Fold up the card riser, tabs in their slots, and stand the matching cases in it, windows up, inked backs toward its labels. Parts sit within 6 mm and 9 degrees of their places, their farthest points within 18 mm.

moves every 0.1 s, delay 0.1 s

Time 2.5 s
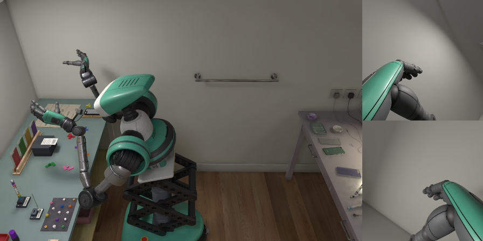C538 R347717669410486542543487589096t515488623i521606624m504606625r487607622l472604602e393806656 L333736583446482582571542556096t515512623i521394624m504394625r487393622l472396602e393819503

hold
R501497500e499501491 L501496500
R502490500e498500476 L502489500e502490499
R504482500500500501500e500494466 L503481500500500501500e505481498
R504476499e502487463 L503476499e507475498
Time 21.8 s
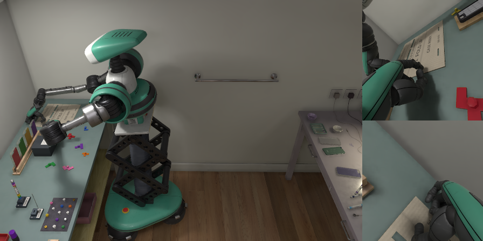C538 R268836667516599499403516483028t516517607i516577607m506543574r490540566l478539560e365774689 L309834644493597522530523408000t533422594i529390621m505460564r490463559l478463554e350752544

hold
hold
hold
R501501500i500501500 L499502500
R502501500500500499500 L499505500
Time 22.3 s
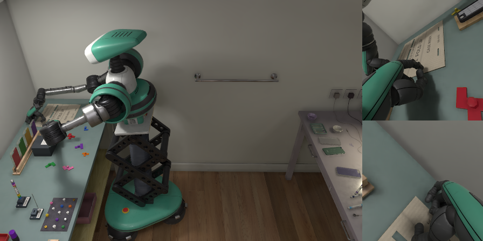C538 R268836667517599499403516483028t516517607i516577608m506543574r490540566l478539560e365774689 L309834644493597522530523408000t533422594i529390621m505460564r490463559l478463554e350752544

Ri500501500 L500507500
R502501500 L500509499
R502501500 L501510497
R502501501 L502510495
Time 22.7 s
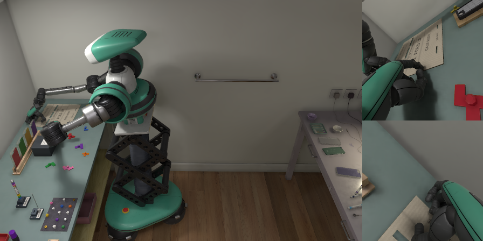C538 R269836667517598499403517483028t516517607i516578607m506543574r490540566l478539560e366775690 L309836644493597522530523408000t533422594i529389621m505460564r490463559l478463554e351754545

R502501501 L502510496
L501510497i499504502
R501501500 L500509498i499508504
R502501500 L500508499497500499500i499510504
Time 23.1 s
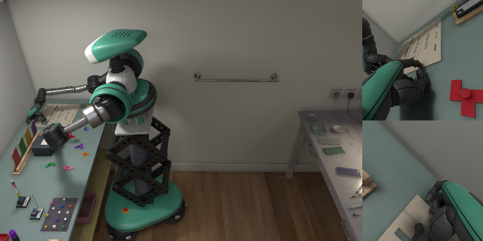C538 R270836667517598499403517483029t516517607i516578607m506543574r490540566l478539560e366775690 L309838642492597524531525408000t533422594i529383618m505460564r490463559l478463554e352757543

L500508500i499511505
R501501501 Li499509504
R501501500i500499501 L500508500i499512505
R501501500 L499508501i499511504
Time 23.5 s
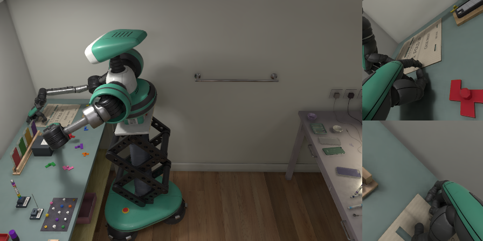C538 R270836667517598499403517483029t516517607i516578607m506543574r490540566l478539560e367776691 L309838643492597525531526408000t533422594i529384619m505460564r490463559l478463554e353757543

Li499512505
R502502501 Li499512505
Ri500498500 L500509500i499512505
R502502500i500497500 Li499514505
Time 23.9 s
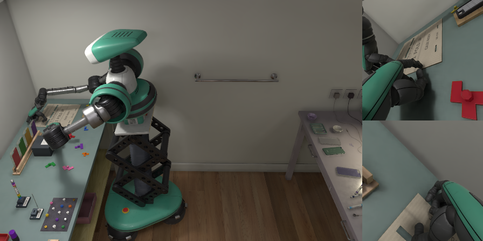C538 R271836667517599499403517483029t516517607i516579608m506543574r490540566l478539560e367776691 L309838643492596525531526409000t533422594i529386620m505460564r490463559l478463554e352757543

R502502500i500496500
R503503500 L500510500i499514504
Ri501494499 Li499514504
R502503501 Li498514504
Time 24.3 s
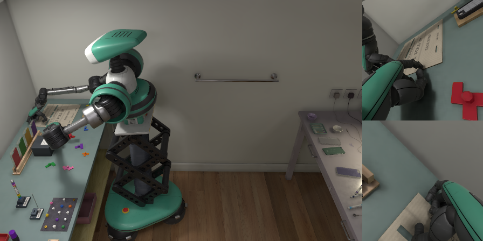C538 R271835667517599499403517483030t516517607i515581608m506543574r490540566l478539560e368777691 L309837644492596525531527409000t533422594i529388621m505460564r490463559l478463554e352757544

Ri501493499 L500511498
Ri501492498
Li498514505
Ri501491498
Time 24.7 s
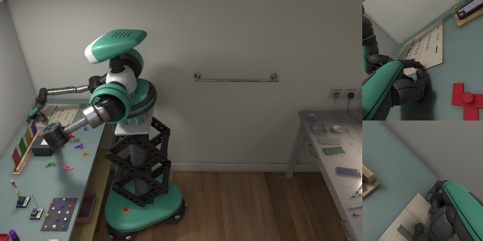C538 R271835667517599499403517484030t516517607i515580608m506543574r490540566l478539560e368777691 L309837644492596526531527409000t533422594i529389621m505460564r490463559l478463554e352757544

R501501500
R500499500i501490498
R500494500
R501489500
R502487500i502490498 Li497514504
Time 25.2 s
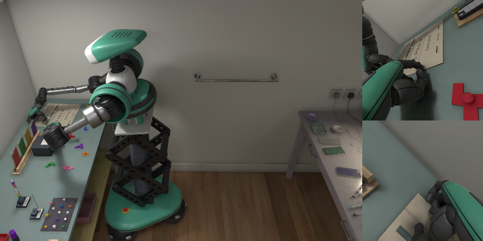C538 R271834667517598499403517484029t516517607i516579608m506543574r490540566l478539560e368777691 L309837644492596526531527409000t533422594i530390621m505460564r490463559l478463554e352757544

R502488500i502490497
R501496500
R499504500 Li497514504
R497510499
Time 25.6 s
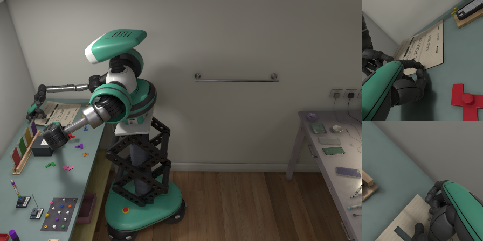C538 R271830667517598499403517484028t516517607i516577607m506543574r490540566l478539560e368776693 L309837644492596526530527409000t533422594i530390621m505460564r490463559l478463554e352757544

R496511499i501493498
R495510500 Li496514504
R495508500i501496499
R496506500i500498500
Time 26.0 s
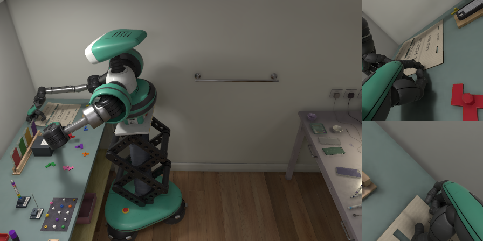C538 R270834667518598499403518484026t516517607i517573606m506543574r490540566l478539560e366775690 L309837644492596526530527409000t533422594i529390621m505460564r490463559l478463554e352757544

R497504500i500500501
R498503500i499502501
Ri499505501
Ri499505501
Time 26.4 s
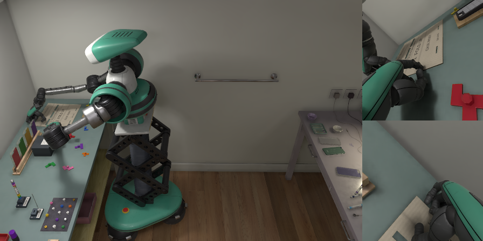C538 R269836667518598499403517483025t516517607i517572607m506543574r490540566l478539560e365774689 L309837644492596526530527409000t533422594i529390621m505460564r490463559l478463554e352757544

hold
Ri500502500
hold
R498501500
hold
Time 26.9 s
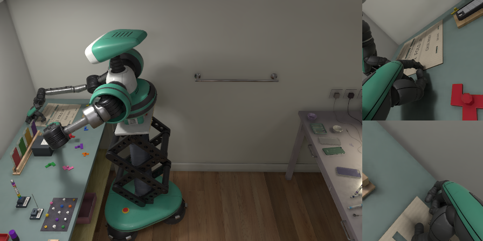C538 R269836667518598499403517483028t516517607i516577607m506543574r490540566l478539560e365774689 L309837644492596526530527409000t533422594i529390621m505460564r490463559l478463554e352757544

R498501500
Li497515504
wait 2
R500502501
R501502502
R503502502
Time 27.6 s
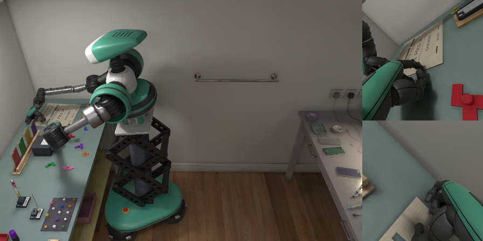C538 R268836667517598499403517483028t516517607i516577607m506543574r490540566l478539560e365774689 L309837644492596526530527409000t533422594i529390621m505460564r490463559l478463554e352757544

R504501501
R504501501
R504501500
R503501500
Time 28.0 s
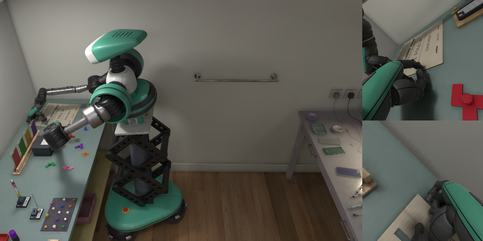C538 R270836667517598499403517483028t516517607i516577607m506543574r490540566l478539560e367776691 L309837644492596526530527409000t533422594i529390621m505460564r490463559l478463554e352757544

R502502500
R501502500i500498500 Li498514504
R501501500
R501499500500500500500i500497500
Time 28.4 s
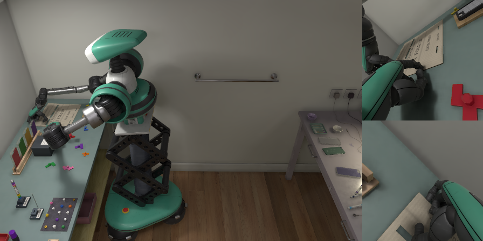C538 R271836667517598499403517483029t516517607i516580607m506543574r490540566l478539560e368777691 L309837644492596526530527409000t533422594i529390621m505460564r490463559l478463554e352757544

R502495501500500501500i500496500 Li497514504
R503490501500500502500
R504486500501500503500i501495499
R505484500501500503500i501494499
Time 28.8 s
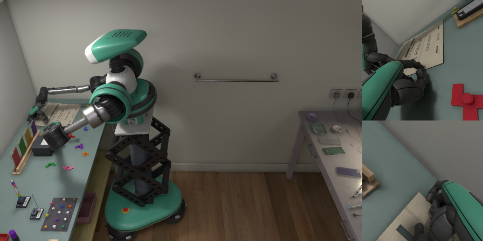C538 R272833667515599499403515484030t516517607i515581608m506543574r490540566l478539560e369778693 L309837644492596526530527409000t533422594i529390621m505460564r490463559l478463554e352757544

R506484500500500504500i501493499
R509481500500500507500i501492498
R513479500501500511500
R517478500501499514500i501491498
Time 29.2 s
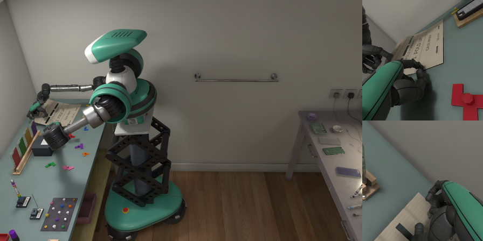C538 R274825667508600500402507484030t516517607i515581608m506543574r490540566l478539560e374781697 L309837644492596526530527409000t533422594i529390621m505460564r490463559l478463554e352757544

R519479500501499516500i501490498 Li496514504
R522481500501500517500
R524484499501500517500i502489497
R526487498501499517500i502489497
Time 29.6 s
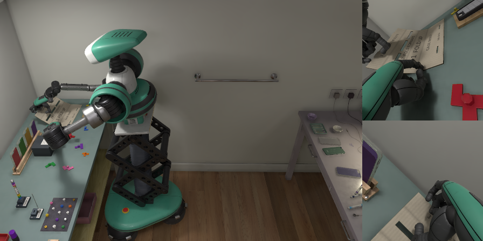C538 R280815667484599501403484484030t516517607i515580608m506543574r490540566l478539560e387788705 L309837644492596526530527409000t533422594i529390621m505460564r490463559l478463554e352757544

R527490498501499517500i502488497
R529494498501500517500i502488497
R530497498501500518500
R530501499501499518500i502488497 Li495514505
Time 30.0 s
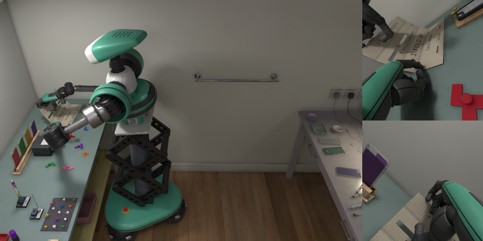C538 R290807666457590502411458484029t516517607i516580607m506543574r490540566l478539560e405793710 L310837644492596526530527409000t533422594i529390621m505460564r490463559l478463554e352757544

R530504499501499517500i502488497e552507496
R530508499501500516500e553507486
R529512500501500515500i502488498 Li496513504
R525516501502500511500i502488498
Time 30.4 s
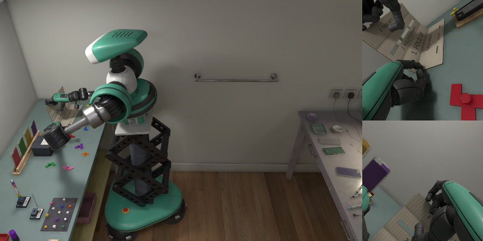C538 R302804665434575502426435483029t516517607i516579606m506543574r490540566l478539560e426797707 L310837644492596526530527408000t533422594i528389622m505460564r490463559l478463554e353757544

R520518501502500508500i502487499 Li497513504
R514520502501501505500
R509520503501501502500
R504518503501501500500i501487499
